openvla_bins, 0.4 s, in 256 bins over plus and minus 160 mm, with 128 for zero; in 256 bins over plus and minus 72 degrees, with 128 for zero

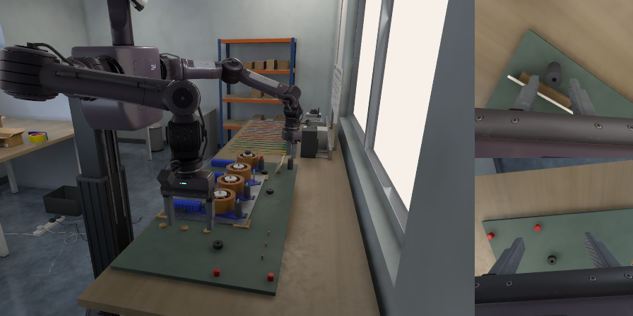R -108 147 724, 1 95 32, -97 -7 22, 84. L 252 -17 1480, 1 94 33, 28 31 -91, 42. Base. Camera 551, -1 -95 -32

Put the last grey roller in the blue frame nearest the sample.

128 128 128 128 128 128 196 128 148 134 128 128 128 98 128 128 128
